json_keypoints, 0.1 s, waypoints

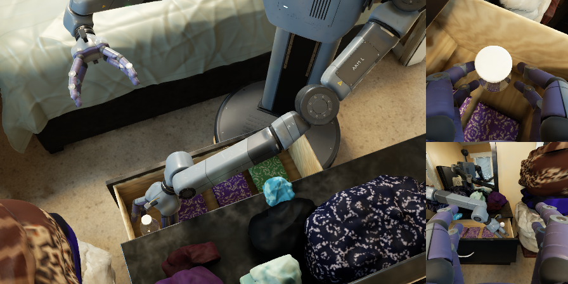R 520 -445 464, 67 74 -7, 74 -67 -4, 151, tips 22 -87 176, 22 87 176, -22 87 176, -22 -87 176. L 754 -223 119, 55 -20 -81, -34 -94 0, 77, tips 22 48 176, 22 -48 176, -22 -48 176, -22 48 176. Camera 1057 123 1548, -42 -18 -89, -41 91 1
{"right": {"points": [439.1, -533.2, 472.0, 456.4, -386.9, 467.1, 582.8, -502.3, 460.0], "thumb": [22.1, -87.4, 176.0], "index": [22.1, 87.2, 176.1], "middle": [-22.1, 87.2, 176.1], "ring": [-22.1, -87.2, 176.1]}, "left": {"points": [688.2, -198.8, 216.1, 737.9, -268.4, 119.0, 770.9, -177.3, 118.9], "thumb": [22.1, 48.2, 176.1], "index": [22.1, -47.8, 176.1], "middle": [-22.1, -47.8, 176.1], "ring": [-22.1, 47.8, 176.1]}}

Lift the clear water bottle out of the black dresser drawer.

{"right": {"points": [439.3, -533.4, 472.1, 456.5, -387.1, 467.2, 583.0, -502.5, 460.1]}, "left": {"points": [687.8, -199.7, 217.2, 737.5, -268.9, 119.8, 769.5, -177.5, 119.3], "thumb": [22.1, 46.3, 176.1], "index": [22.1, -46.0, 176.1], "middle": [-22.1, -46.0, 176.1], "ring": [-22.1, 46.0, 176.1]}}
